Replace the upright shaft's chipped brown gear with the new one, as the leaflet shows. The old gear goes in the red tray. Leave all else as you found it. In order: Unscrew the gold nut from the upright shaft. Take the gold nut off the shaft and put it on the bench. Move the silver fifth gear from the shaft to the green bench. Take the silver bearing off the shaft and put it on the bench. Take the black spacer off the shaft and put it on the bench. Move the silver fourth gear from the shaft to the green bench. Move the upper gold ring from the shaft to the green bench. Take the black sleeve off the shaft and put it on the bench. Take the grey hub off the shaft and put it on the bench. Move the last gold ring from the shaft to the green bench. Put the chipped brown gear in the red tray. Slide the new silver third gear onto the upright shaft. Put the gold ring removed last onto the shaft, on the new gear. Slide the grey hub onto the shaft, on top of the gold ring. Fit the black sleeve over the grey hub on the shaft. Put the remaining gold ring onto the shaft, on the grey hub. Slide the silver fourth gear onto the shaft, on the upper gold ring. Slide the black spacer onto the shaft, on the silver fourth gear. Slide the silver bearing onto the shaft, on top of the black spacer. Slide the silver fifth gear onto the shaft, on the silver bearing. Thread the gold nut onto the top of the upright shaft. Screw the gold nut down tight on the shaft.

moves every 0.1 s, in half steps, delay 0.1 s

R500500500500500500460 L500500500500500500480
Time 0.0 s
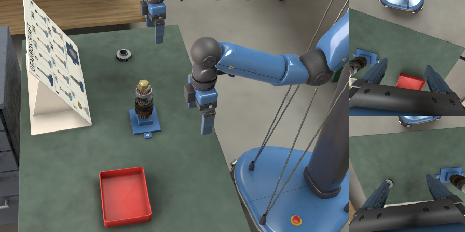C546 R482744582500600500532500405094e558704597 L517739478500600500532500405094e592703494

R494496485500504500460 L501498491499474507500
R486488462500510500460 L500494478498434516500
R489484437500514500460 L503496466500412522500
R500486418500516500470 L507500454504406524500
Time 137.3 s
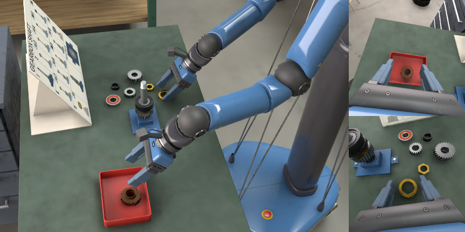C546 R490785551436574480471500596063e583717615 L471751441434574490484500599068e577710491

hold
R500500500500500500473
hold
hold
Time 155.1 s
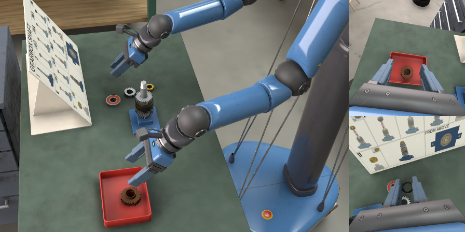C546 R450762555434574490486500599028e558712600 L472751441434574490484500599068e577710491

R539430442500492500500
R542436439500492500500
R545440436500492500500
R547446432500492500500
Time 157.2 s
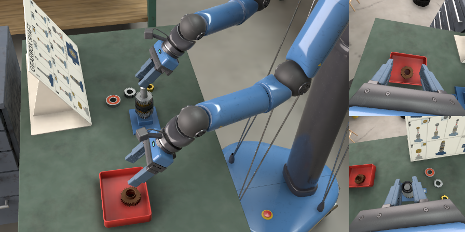C546 R473746521436574481471499596028e564711592 L471751441434574490484500599068e577710491

R501532502
R501538502
R500540500
R501532502
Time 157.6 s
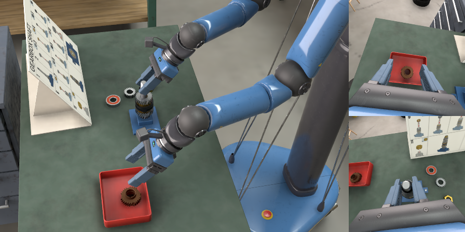C546 R474754521436574481471499596028e564712592 L472751441434574490484500599068e577710491

R501522502
R501510502
hold
R500502500499500498500
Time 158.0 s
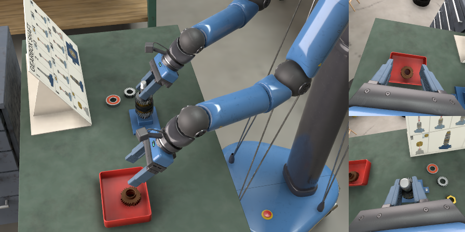C546 R474756521436574480471500596028e564712592 L472751441434574490484500599068e577710491

hold
hold
R501502502500500500515
hold
hold
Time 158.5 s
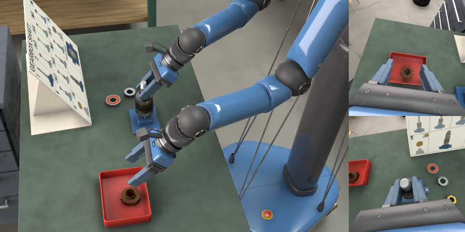C546 R474756521436574480471500596028e564712593 L472751441434574490484500599068e577710491

hold
hold
hold
hold
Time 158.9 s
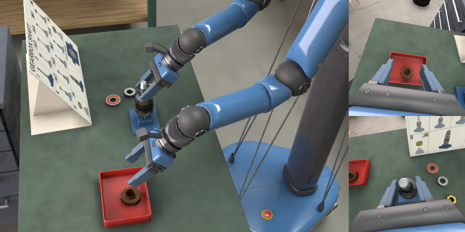C546 R474757521436574480471500596043e564712593 L471751441434574490484500599068e577710491

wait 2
R515490505
R533480510500500500522
R549472514
R552472521
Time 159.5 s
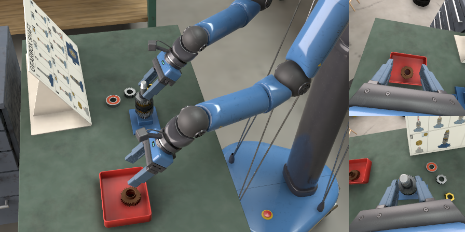C546 R477754522436574480471500596043e567713595 L471751441434574490484500599068e577710491

R535486546
R506506567
R470524569
R444536558
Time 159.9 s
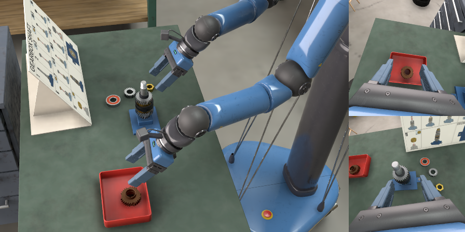C546 R484752531436574480471500596065e574716603 L472751441434574490484500599068e577710491

R432542546
R429544537
R425544529
R424546521
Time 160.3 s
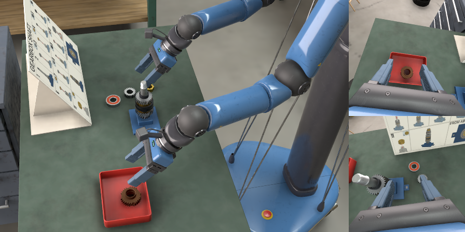C546 R468762543436574480471500596065e568715603 L471751441434574490484500599068e577710491

R422546511
R426546501
R443538487
R461526480
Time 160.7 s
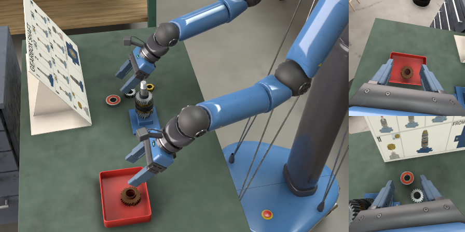C546 R452772545436574480471500596065e554710597 L472751441434574489484500599068e577710491

R482512484
R498502494
hold
hold
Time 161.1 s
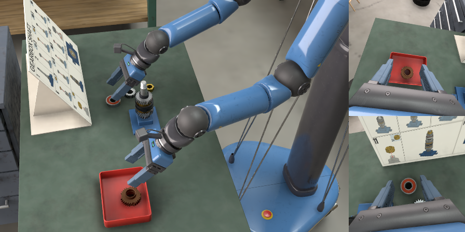C546 R448775543436574480471500596065e551708595 L471751441434574490484500599068e577710491

R492528497
R484554494
R487550495
R495532498
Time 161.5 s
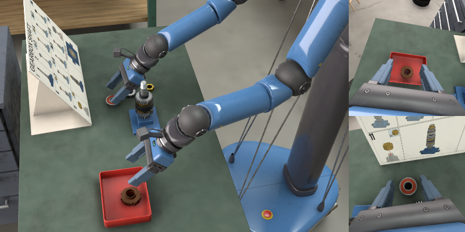C546 R446782542436574480471500596065e545704591 L472751441434574489484500599068e577710491

R500514500
hold
hold
R501498502500500500474
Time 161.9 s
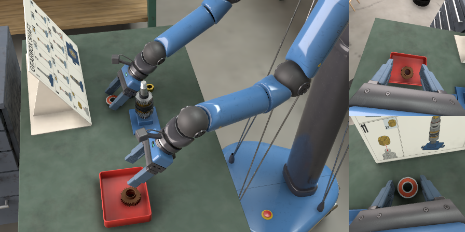C546 R446785542436574480471500596065e543703590 L471751441434574490484500599068e577710491

R500500500
hold
hold
R500500500
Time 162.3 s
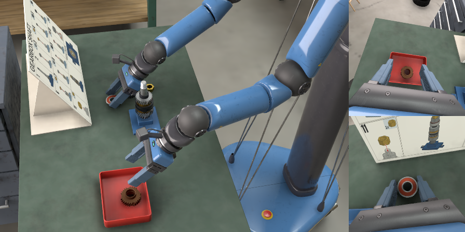C546 R446785542436574480471500596049e543703590 L471751441434574490484500599068e577710491

hold
hold
hold
R500478500
R500454500
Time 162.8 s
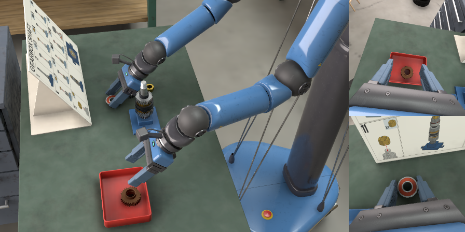C546 R446785542436574480471500596049e545704591 L471751441434574490484500599068e577710491

R504432498
R507420497
R512414493
R516414487
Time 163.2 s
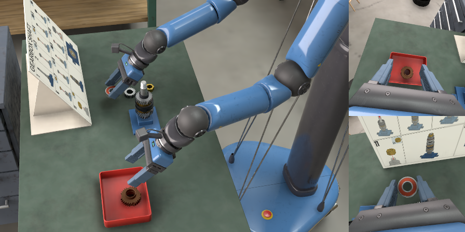C546 R447770542436574480471500596049e551708595 L471751441434574490484500599068e577710491

R522418480
R529422477
R538426471
R544430466
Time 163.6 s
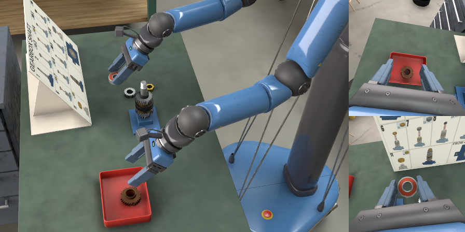C546 R453752537436574480471500596049e556710595 L471751441434574490484500599068e577710491

R548438460
R554446458
R559458454
R560470453
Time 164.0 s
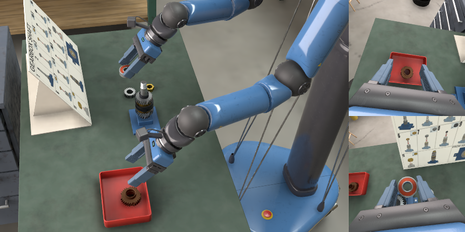C546 R464739528436574480471500596049e560711592 L471751441434574490484500599068e577710491

R549488462
R533504475
R516514487
R505518496
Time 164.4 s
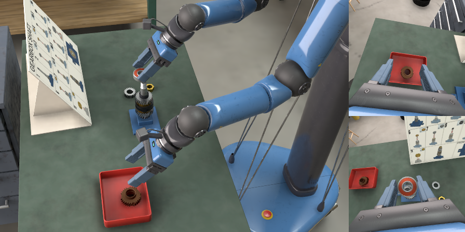C546 R473737521436574480471500596049e563711591 L472751441434574490484500599068e577710491

R500512500
hold
hold
hold
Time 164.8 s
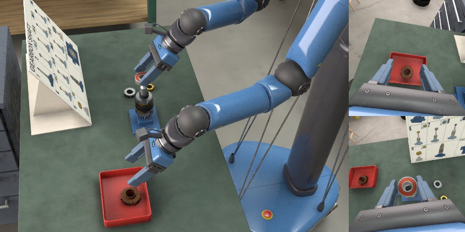C546 R473740521436574480471500596049e563711591 L471751441434574490484500599068e577710491

hold
R503502501
R503508503
R503516503
R501524502
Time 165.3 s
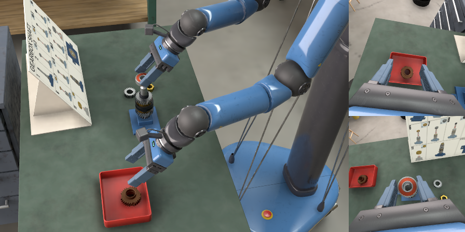C546 R474742521436574480471500596049e564711592 L471751441434574490484500599068e577710491

R500528500
R502530499
R503530501
R501532502
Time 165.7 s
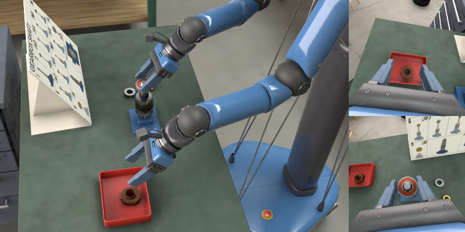C546 R474748521436574480471500596049e564712592 L471751441434574490484500599068e577710491

R501528502
R502520499
R502510499
hold
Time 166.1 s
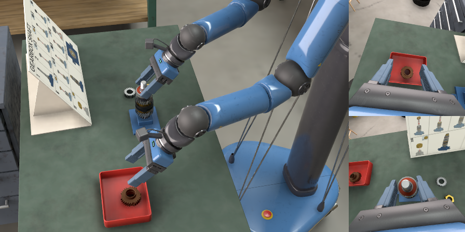C546 R474753521436574480471500596049e564712592 L471751441434574490484500599068e577710491

hold
R501502502500500500514
hold
hold
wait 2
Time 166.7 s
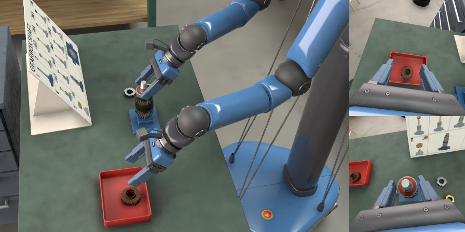C546 R474753521436574480471500596063e564712593 L472751441434574490484500599068e577710491

hold
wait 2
R517488504
R534478509
R547472515
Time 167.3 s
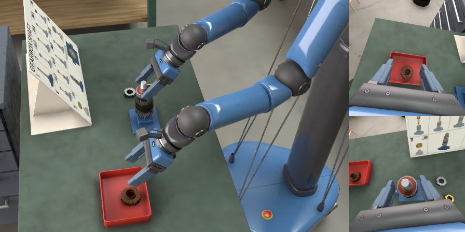C546 R476752522436574480471500596063e567713595 L471751441434574490484500599068e577710491

R555470522500500500494
R548472541500502500500
R529482557500504500500
R493506566502504499500
